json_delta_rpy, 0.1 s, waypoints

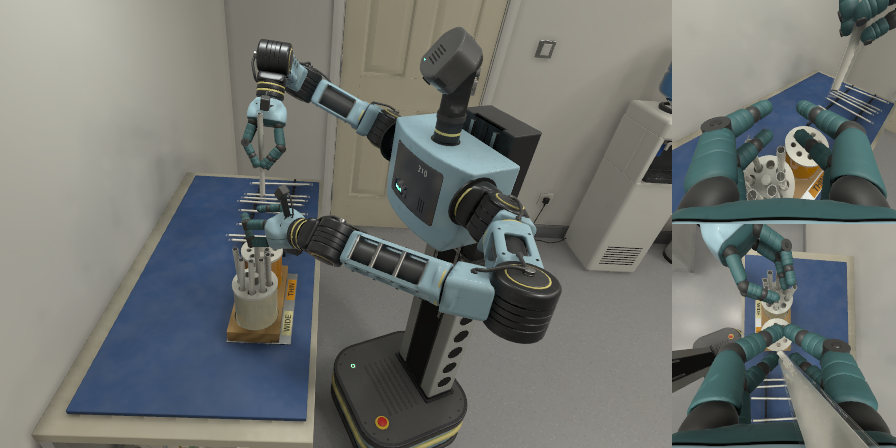R 480 -65 371, 27 42 -86, 92 -37 11, 0, tips 18 -7 131, 19 7 131, -19 13 132, -19 -13 132. L 518 31 287, 39 -87 -31, -91 -41 0, 24, tips 19 20 131, 19 -20 131, -19 -21 131, -19 20 131. Base. Camera 668 727 795, -35 -73 -58, -92 39 7

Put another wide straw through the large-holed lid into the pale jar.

{"right": {"position": {"x": 0.1, "y": -1.1, "z": 0.6}, "rotation": {"roll": 0.2, "pitch": 0.0, "yaw": 0.2}, "thumb": {"thumb_x": 0.0, "thumb_y": 1.2, "thumb_z": -0.7}, "index": {"index_x": 0.0, "index_y": -2.1, "index_z": -1.0}, "middle": {"middle_x": 0.0, "middle_y": -5.3, "middle_z": -1.7}, "ring": {"ring_x": 0.0, "ring_y": 5.4, "ring_z": -1.7}}, "left": {"position": {"x": -44.6, "y": -58.1, "z": 9.5}, "rotation": {"roll": 3.4, "pitch": 1.3, "yaw": -12.7}, "grip": 0.22, "thumb": {"thumb_x": 0.0, "thumb_y": 0.1, "thumb_z": 0.0}, "index": {"index_x": 0.0, "index_y": -0.1, "index_z": -0.2}, "middle": {"middle_x": 0.0, "middle_y": -0.1, "middle_z": -0.1}, "ring": {"ring_x": 0.0, "ring_y": 0.1, "ring_z": -0.1}}, "base": {"forward": 0.3, "left": 0.5, "turn_left": 0.0}}
